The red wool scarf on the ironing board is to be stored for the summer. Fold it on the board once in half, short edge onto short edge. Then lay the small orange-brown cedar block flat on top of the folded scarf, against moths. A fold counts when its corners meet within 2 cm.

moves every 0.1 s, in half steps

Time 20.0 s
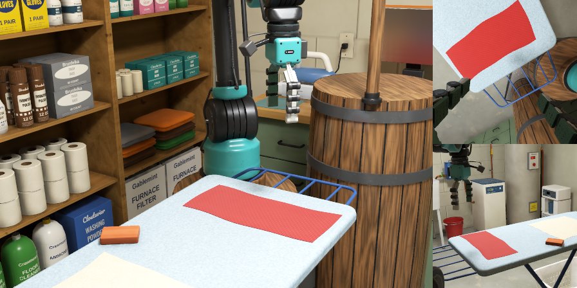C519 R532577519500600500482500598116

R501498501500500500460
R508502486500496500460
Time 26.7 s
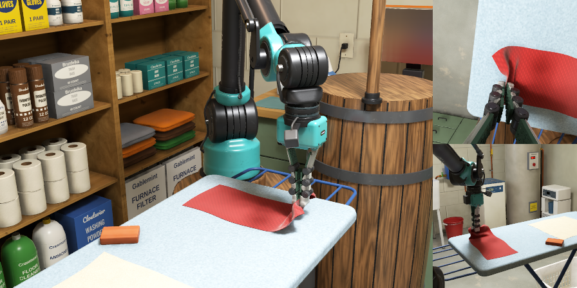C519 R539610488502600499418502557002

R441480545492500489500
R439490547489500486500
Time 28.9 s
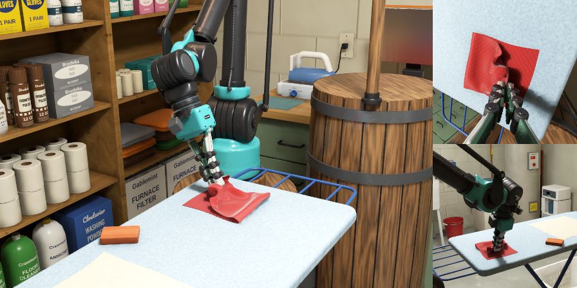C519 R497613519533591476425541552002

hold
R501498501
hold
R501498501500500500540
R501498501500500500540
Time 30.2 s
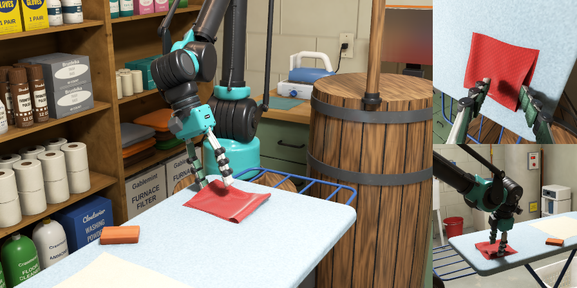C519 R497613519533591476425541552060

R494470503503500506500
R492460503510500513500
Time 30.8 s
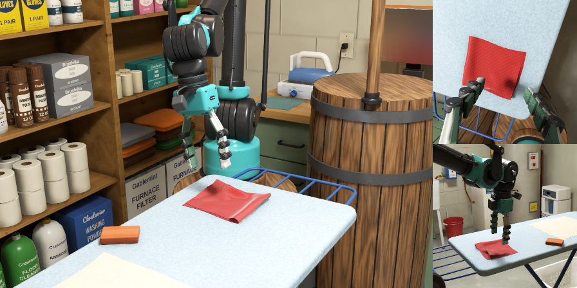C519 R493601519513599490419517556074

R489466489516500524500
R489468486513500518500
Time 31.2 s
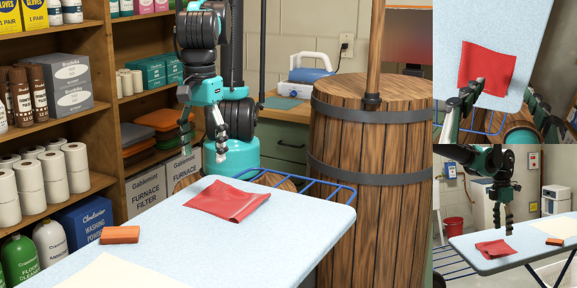C519 R491595516500600500418500557074

R500494497503500503500
hold
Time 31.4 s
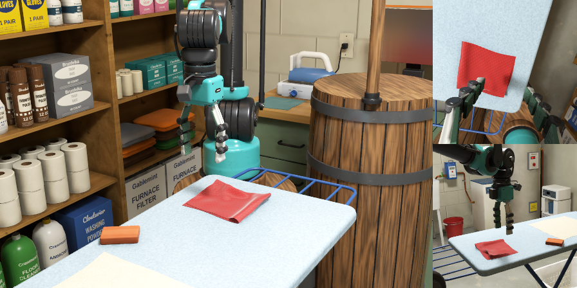C519 R491595516500600500418500557074

hold
R483506514
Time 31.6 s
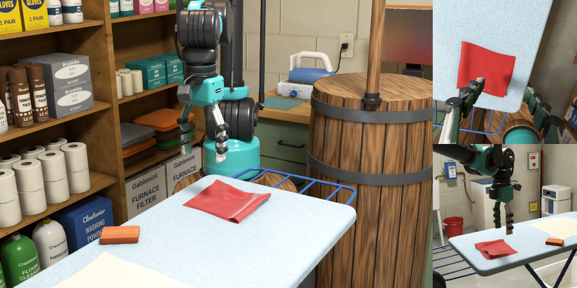C519 R491595516500600500418500557074

R465514530
R448522544
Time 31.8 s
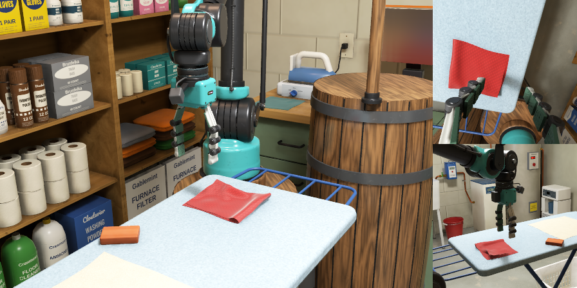C519 R486597520500600500418500557074

R438526551
R442524547
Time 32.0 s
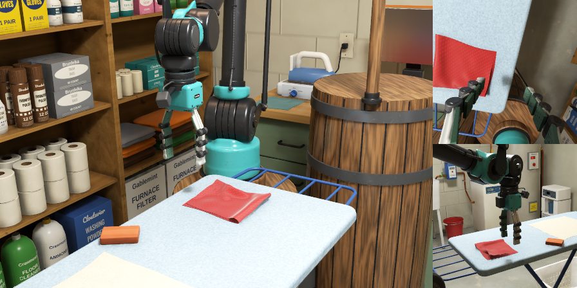C519 R479601525501600500418501557074

R455518537
R476508521
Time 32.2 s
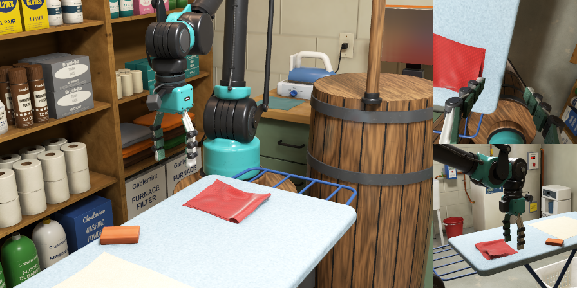C519 R474602529501600500418501557074

hold
hold
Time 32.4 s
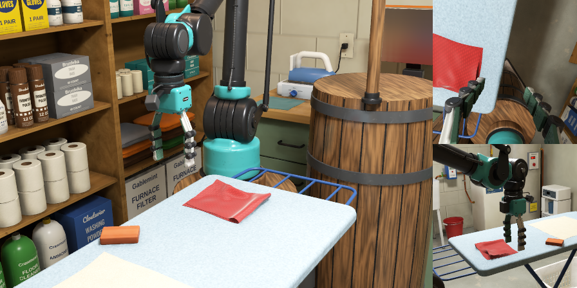C519 R474602529500600500418500557074

hold
R493490479500508500500
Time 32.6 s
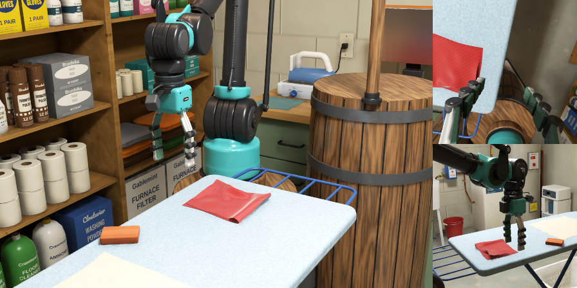C519 R474602529500600500418500558074

R483482455500516500500
R473478431500528500500
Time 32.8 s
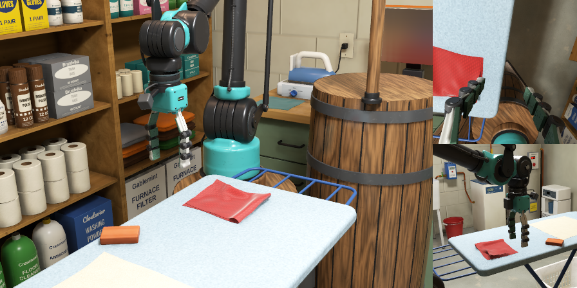C519 R471600522500600500423500564074

R466478415500538500500
R462482405500542500500
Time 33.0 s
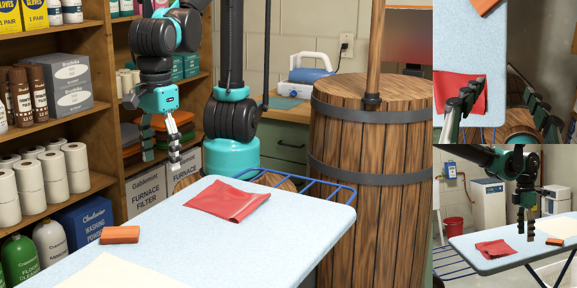C519 R467598512500600501434500575074

R462488405499546501500
R462494405499548501500
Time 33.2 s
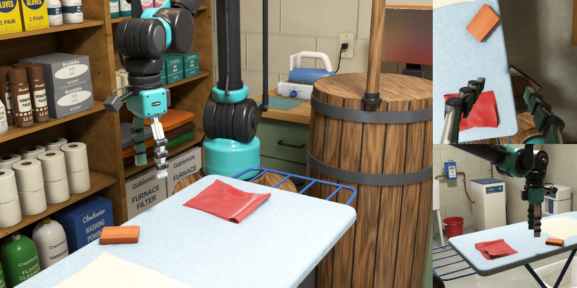C519 R464597504500600501445500583074

R463500404499550501500
R463508404499552501500
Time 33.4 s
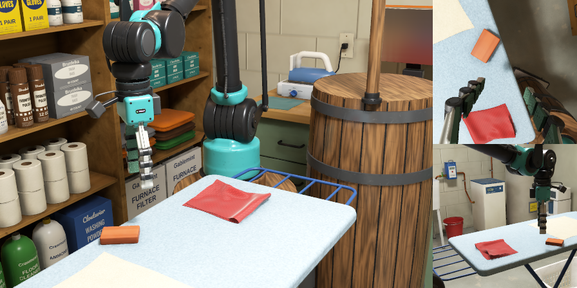C519 R459598491500600501466499594074

R465514411499552501500
R469522424497546500500
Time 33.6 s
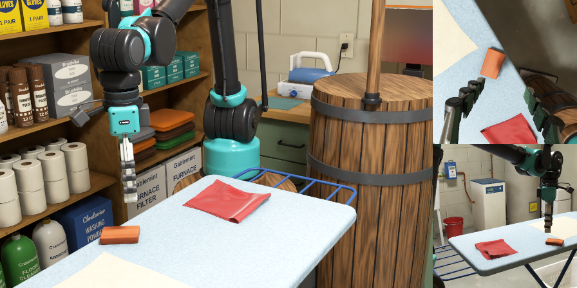C519 R455600481500600501485499599074

R476530442497536500500
R484532465499520501500
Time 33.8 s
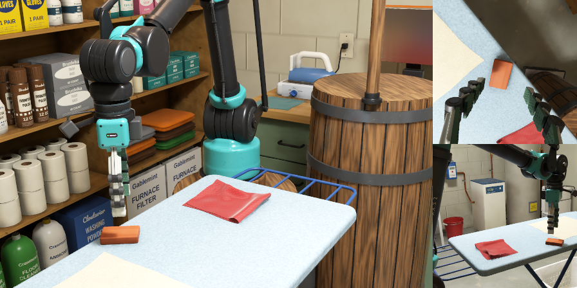C519 R453604475500600500496500600074

R494528483
R499514496
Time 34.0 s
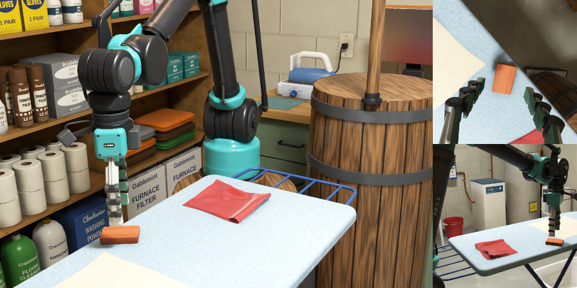C519 R452607474500600500497500600074

R501504501499500499500
R500498503
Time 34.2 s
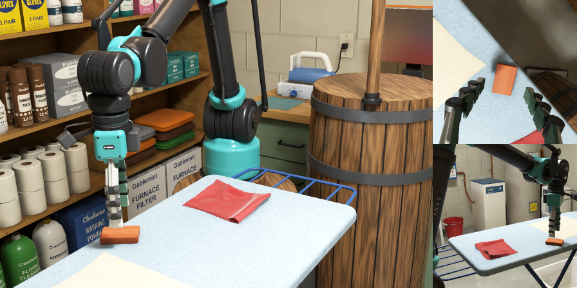C519 R452607474500600500498500600074

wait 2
R503496503
hold
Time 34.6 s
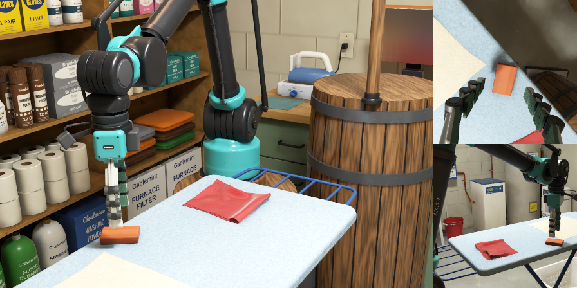C519 R452607474500600500498500600074

R503494506
hold
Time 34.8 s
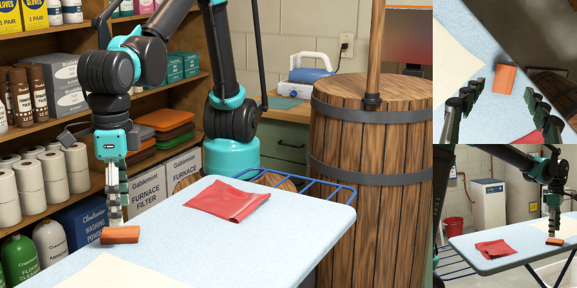C519 R452607474500600500498500600074

hold
hold
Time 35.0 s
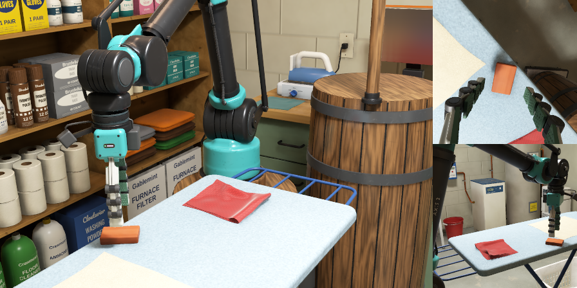C519 R452607474500600500498500600074

R503514500
R504530499500498500500
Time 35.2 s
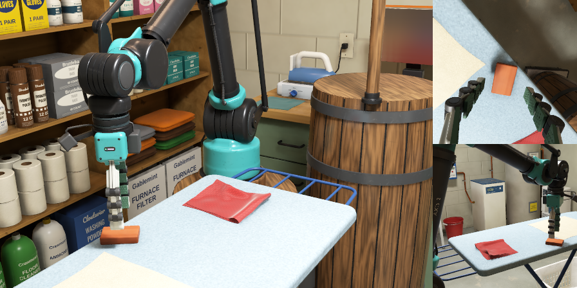C519 R453609474500600500497500600074

R504534499
R501530501
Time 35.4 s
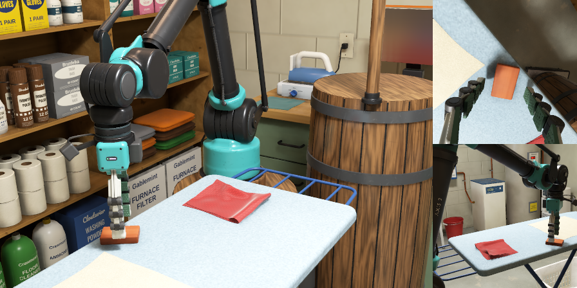C519 R453612474500600500497500600074

R501522501
R500514503
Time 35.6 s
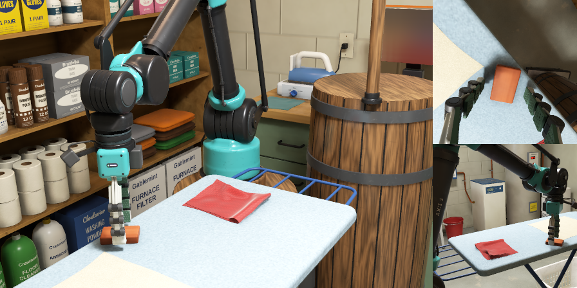C519 R453616474500600500497500600074

hold
hold
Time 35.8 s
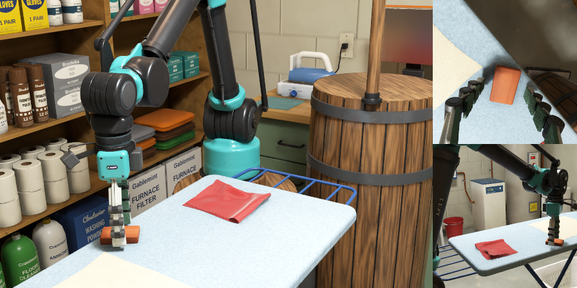C519 R453616474500600500497500600074

R501496501500500500460
R501498501500500500460
R501498501499500501460
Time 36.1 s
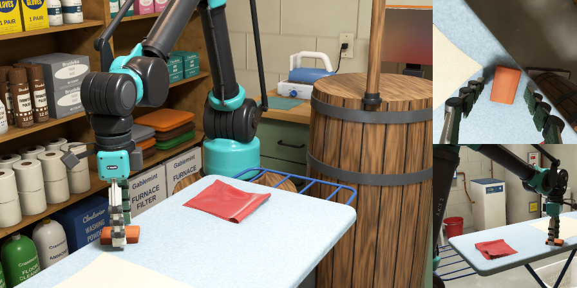C519 R453616474500600500497500600073

R501496504499500501460
R501496504500500500467
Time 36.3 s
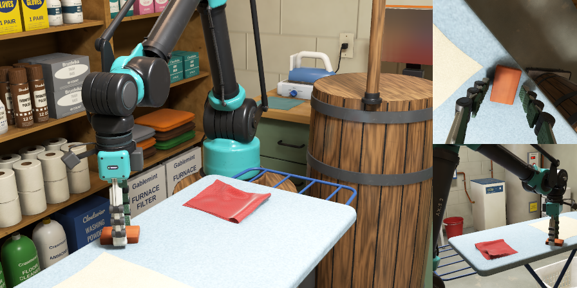C519 R453616474500600500497500600058

hold
hold
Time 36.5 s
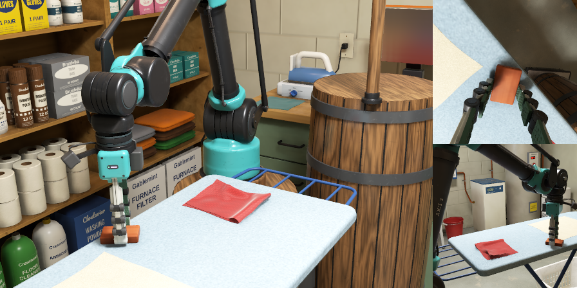C519 R453616474500600500497500600044

hold
R501496501
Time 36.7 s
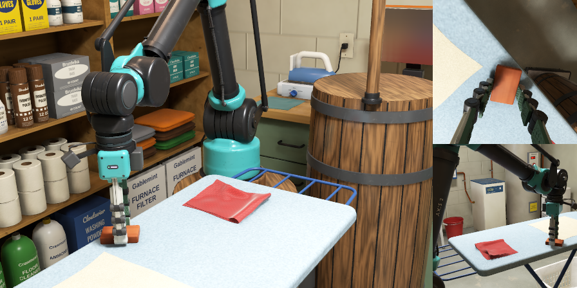C519 R453616474500600500497500600043

R501486501
R501472501
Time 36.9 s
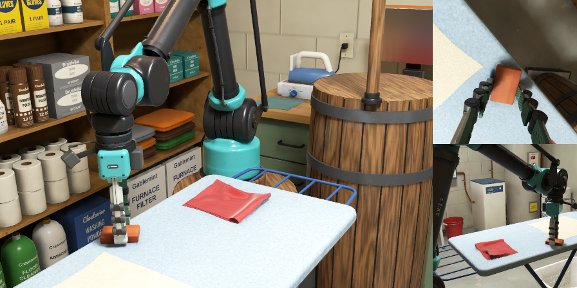C519 R453615474500600500497500600043

R500458503
R500452503
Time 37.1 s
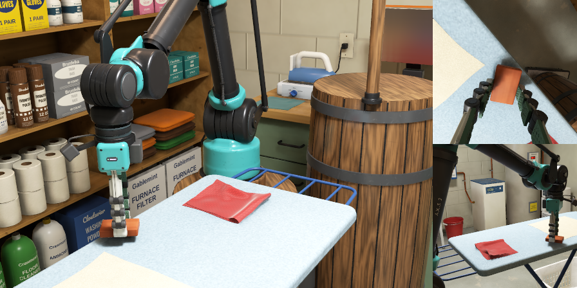C519 R453611474500600500497500600043

R500468503
hold
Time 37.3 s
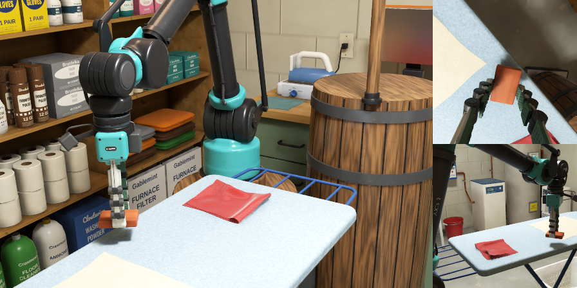C519 R453608474500600500497500600043

R501496501
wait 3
R500498503
R499498501
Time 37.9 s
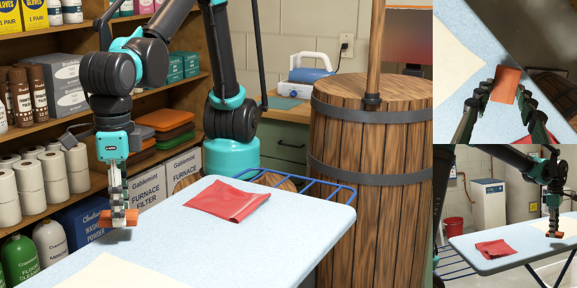C519 R453608474500600500497500600043

hold
hold
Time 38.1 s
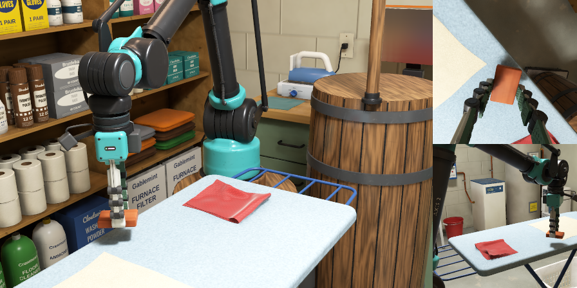C519 R453608474500600500497500600043

hold
R520486517
R541474533
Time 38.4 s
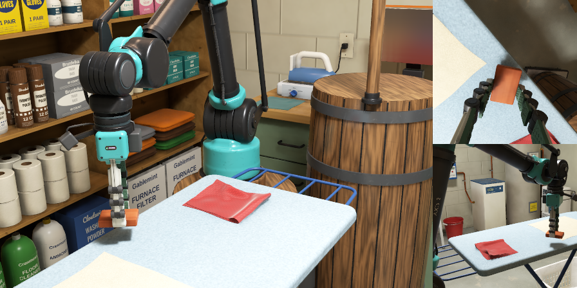C519 R454607475500600500497500600043

R562470548
R578474558
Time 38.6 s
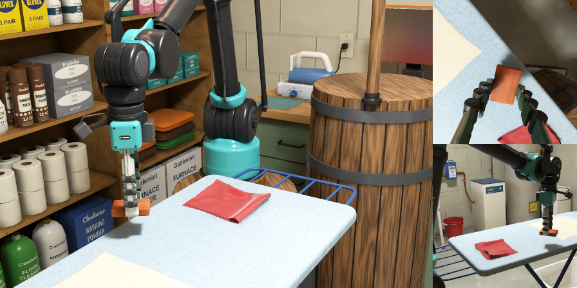C519 R460604480500600500497500600043

R588480565
R589486566
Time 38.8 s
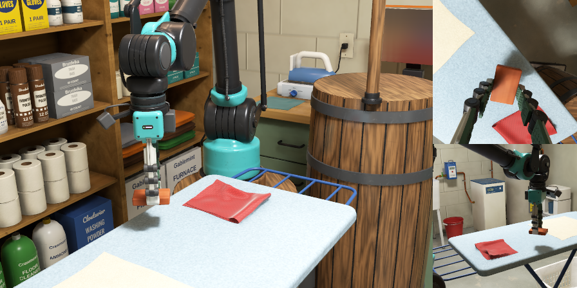C519 R470602486499600500497500600043

R588494568
R588500568
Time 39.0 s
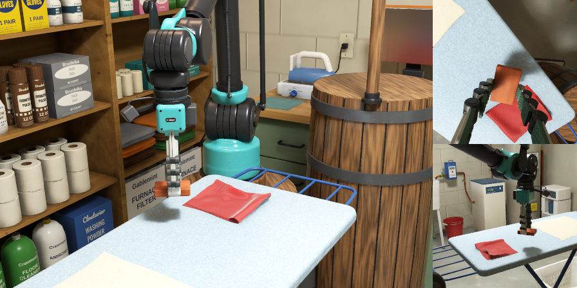C519 R479601494499600500497500600043

R589508566
R586516564
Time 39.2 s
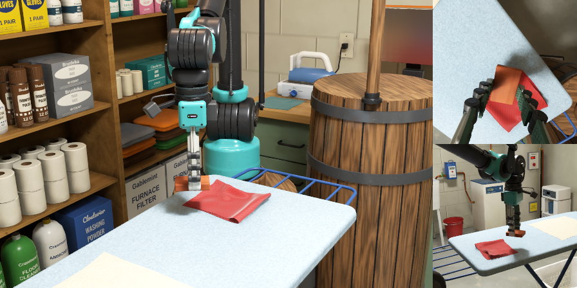C519 R489602501499600499497500600043

R575524555
R558530544
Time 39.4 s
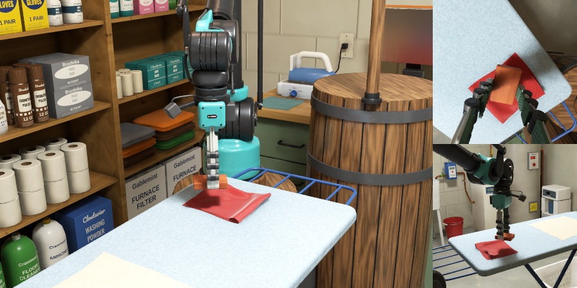C519 R496604506499600499497500600043

R538536530
R523538517
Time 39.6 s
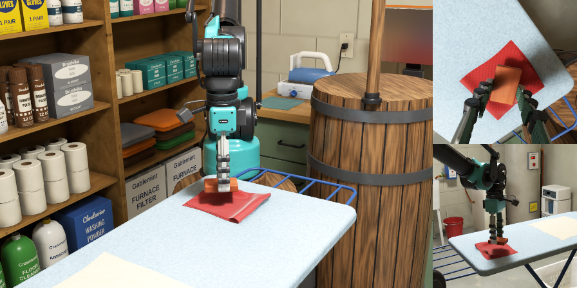C519 R502609511499600500497500600043

R511532508
R506524503
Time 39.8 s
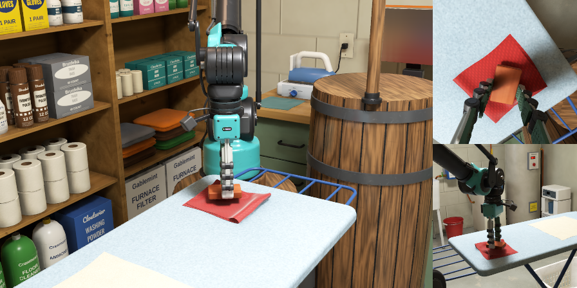C519 R503612511500600500497500600043

R501514501
R500508500
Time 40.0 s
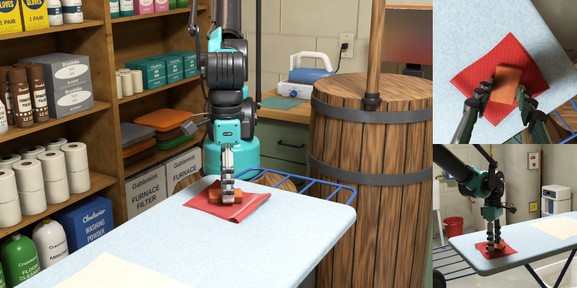C519 R503615511500600500497500600043

hold
hold
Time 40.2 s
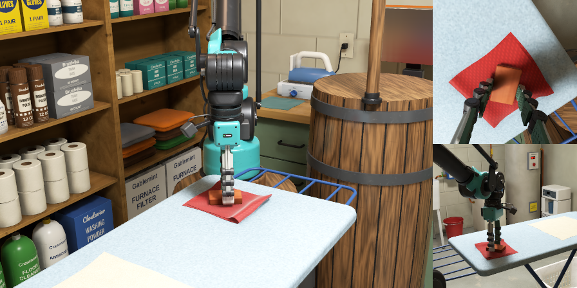C519 R503616511500600500497500600043

hold
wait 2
R501498501500500500525
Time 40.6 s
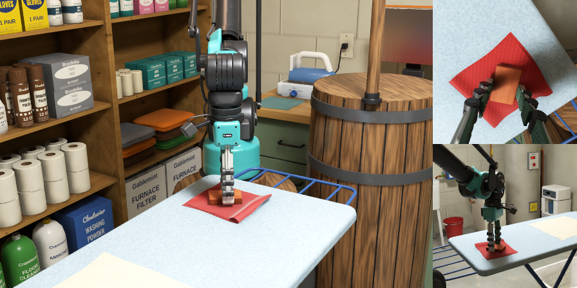C519 R503616511500600500497500600043

hold
hold
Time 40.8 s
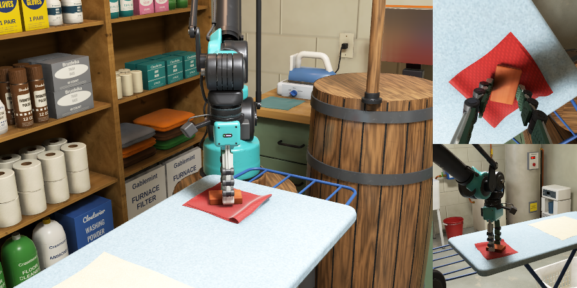C519 R503616511500600500497500600046

hold
hold
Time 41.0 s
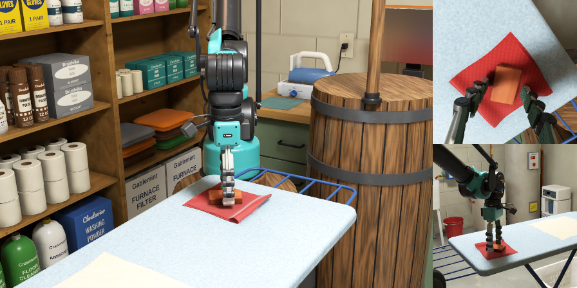C519 R503616511500600500497500600067

hold
R499488501
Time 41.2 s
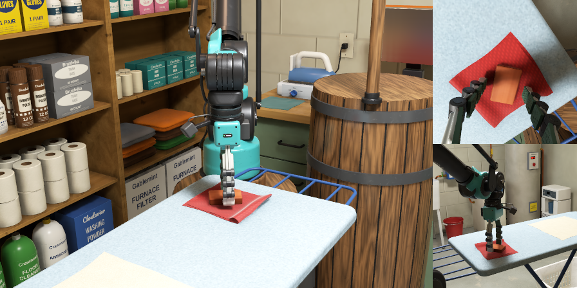C519 R503616511500600500497500600068

R499472501
R501450501
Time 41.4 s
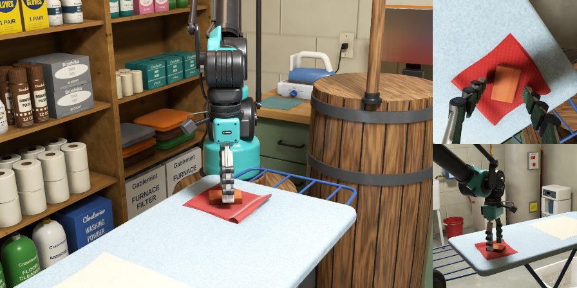C519 R503613511500600500497500600068

R501430501
R501418501
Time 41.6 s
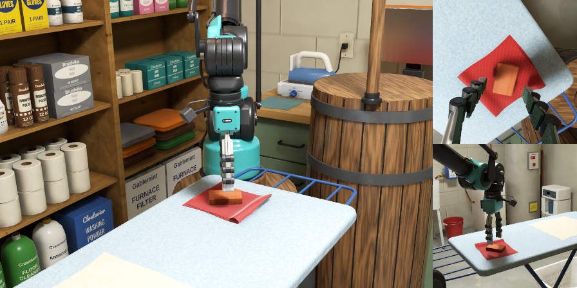C519 R503606511500600500497500600068

R501414501
R501424501
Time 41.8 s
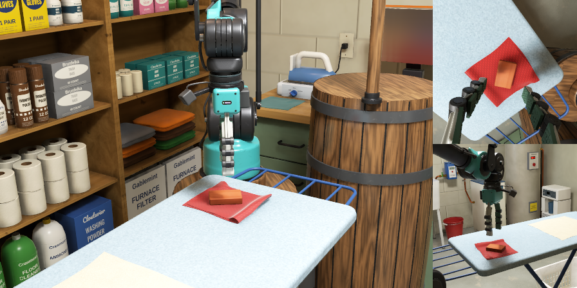C519 R503597511500600500497500600068

R501442501
R501464501
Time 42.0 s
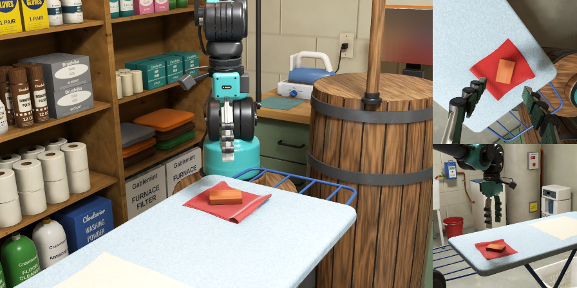C519 R503590511500600500497500600068

R500484500
hold
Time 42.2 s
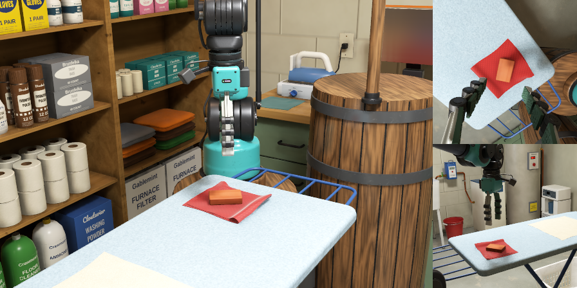C519 R503588511500600500497500600068

R500498500
hold
